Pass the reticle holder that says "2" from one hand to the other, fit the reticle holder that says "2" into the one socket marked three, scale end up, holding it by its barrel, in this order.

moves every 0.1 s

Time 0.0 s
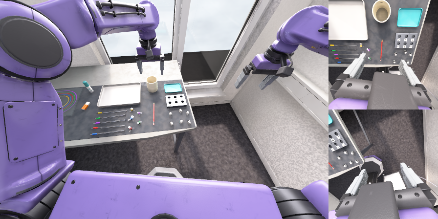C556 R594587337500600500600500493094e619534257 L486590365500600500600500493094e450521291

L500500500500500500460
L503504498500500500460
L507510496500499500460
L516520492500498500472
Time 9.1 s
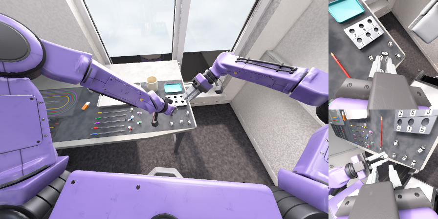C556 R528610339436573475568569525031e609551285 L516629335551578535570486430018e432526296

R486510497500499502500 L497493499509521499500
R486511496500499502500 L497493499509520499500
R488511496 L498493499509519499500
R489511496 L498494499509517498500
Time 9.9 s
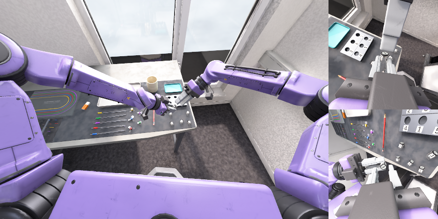C556 R520617336434571474566571526031e607554288 L514626334566571525536500407018e421530297

hold
hold
hold
R497503499
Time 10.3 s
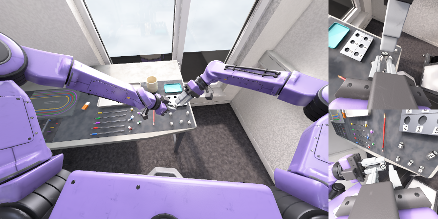C556 R520617336434571474566571526031e606554288 L514626334566571525536500407018e420530297

R495506497
R493508496499499500500
R492509496
R492508497
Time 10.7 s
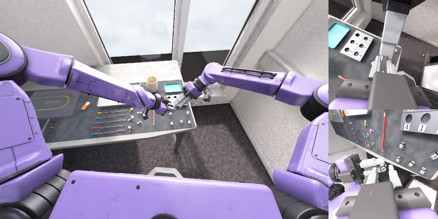C556 R518620335434571473566571526031e605555289 L514625334566571525536500407018e420530297

R493507497
R496504498
hold
R500501500
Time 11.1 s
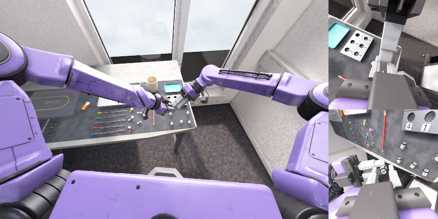C556 R516621335434571473566571526031e604555290 L514625334566571525536500407018e420530297

hold
hold
R500500500500500500480
hold
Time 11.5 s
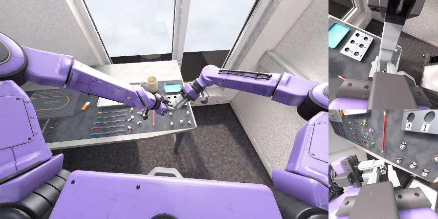C556 R516622335434571473566571526018e604555290 L514626334566571525536500407018e420530297

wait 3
R500500500500500500492
hold
hold
L500499500501500500524
hold
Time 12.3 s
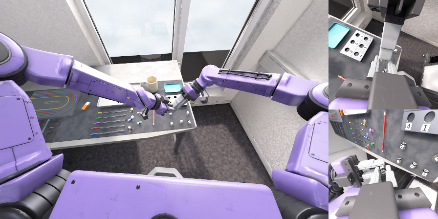C556 R516622335434571473566571526018e604555290 L514625334566571526536500407038e420530297

hold
hold
R502498502500500499500 L496500498
R506495506500500497500e500498499 L489499495
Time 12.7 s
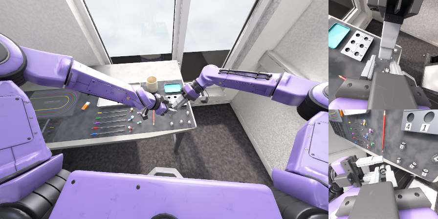C556 R516621335435571473566570526018e604555290 L513625334566571526536501407042e420530297

R510498514502501493500 L478495491
R511506525504501488500 L466488487
R511514533506502484500 L459481484
R512518539508502480500 L457476483
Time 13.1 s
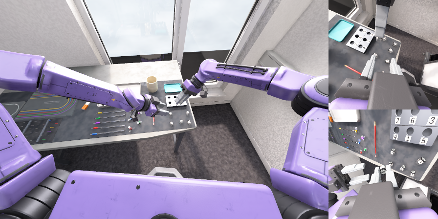C556 R521624344446581478576559528018e599553292 L501620329566570526537501407042e411526289

R513519541508503479500 L464477486
R514519542509503478500 L474481489e496476465
R515520542509503478500 L485488494
R515520543509503478500e460505515 L493495497
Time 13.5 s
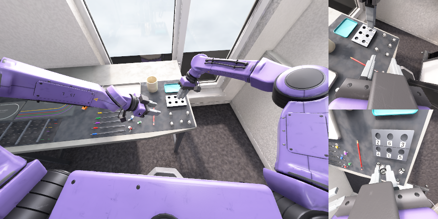C556 R526631360469594488590533530018e586551298 L492614326566570526536501407042e407518276

R515519542508503479500
R513518541508503479500
R511518536508502482500
R509520528507502485500
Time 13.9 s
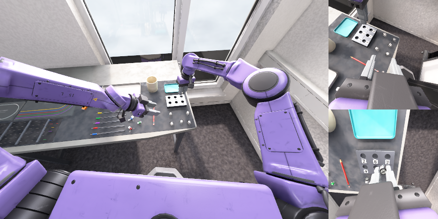C556 R531638374493600497596508529018e571556303 L492614326566571526536500407042e407518275

R507521518504501490500
R504521510
R502516505501500498500
R501510502
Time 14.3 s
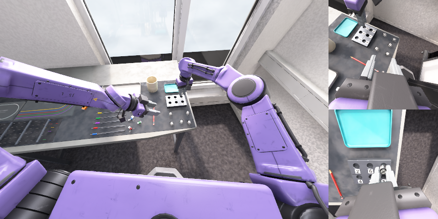C556 R532645377500600499596501528018e564562305 L492614326566571526536500407042e407517275

hold
R500500499
hold
hold
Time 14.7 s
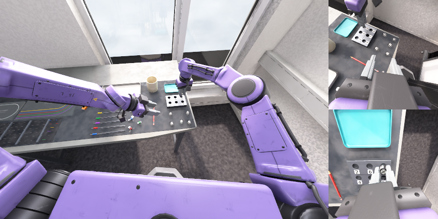C556 R532645377500600500596500528018e564563305 L492614326566571526536500407042e407518275

R500501500
R500503500
R500505499
R500506499
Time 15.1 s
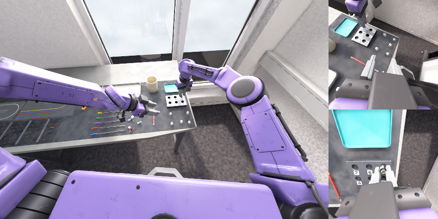C556 R532646377500600500596500528018e564563305 L492614326566571526536500407042e407518275

R500506499
R500506500
R500506500
R500506500
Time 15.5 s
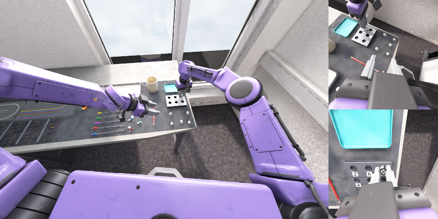C556 R532649377500600500596500528018e563564305 L492614326566571526536500407042e407518275

R500506500
R500505500
R500504500
hold
hold
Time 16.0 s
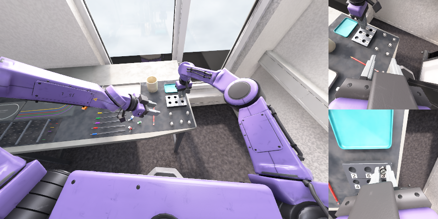C556 R532650377500600500596500528018e563566305 L492614326566571526536501407042e407518275

hold
R500502500500500500520
hold
hold
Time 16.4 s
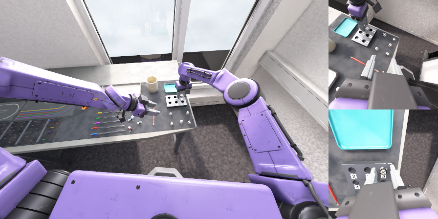C556 R532651377500600500596500528038e563566305 L492614326566571526536500407042e407518275

hold
R500498499
R500492499
R501482500
R504468499
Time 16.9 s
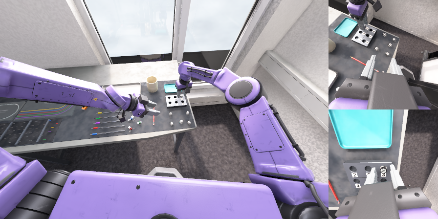C556 R532648377500600500596500528038e564564305 L492614326566571526536500407042e407518275

R508457497e514473495
R514452494e520468492
R517454492e522469490
R517464493
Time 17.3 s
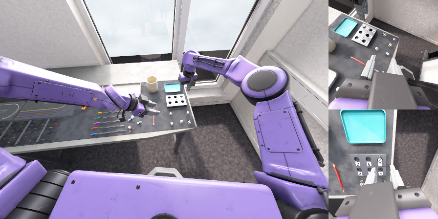C556 R536632376500600500596500528038e570553302 L492614326566571526536500407042e407517275

R512475495
R506487497
hold
hold
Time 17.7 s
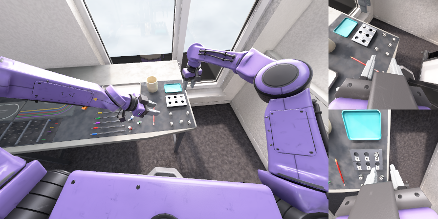C556 R539625374500600500596500528038e573548300 L492614326566571526536500407042e407517275

hold
hold
hold
hold
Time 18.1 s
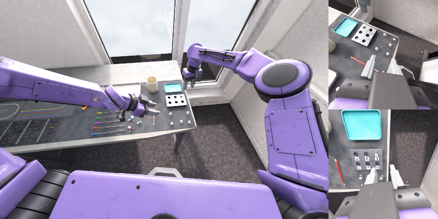C556 R539625374500600500596500528038e573548300 L492614326566571526536500407042e407517275

hold
hold
hold
hold
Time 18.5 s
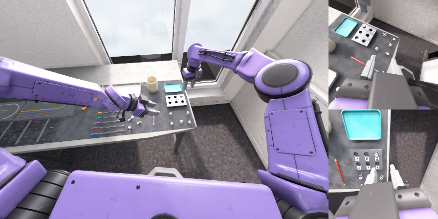C556 R539625374500600500596500528038e573548300 L492614326566571526536500407042e407517275

done
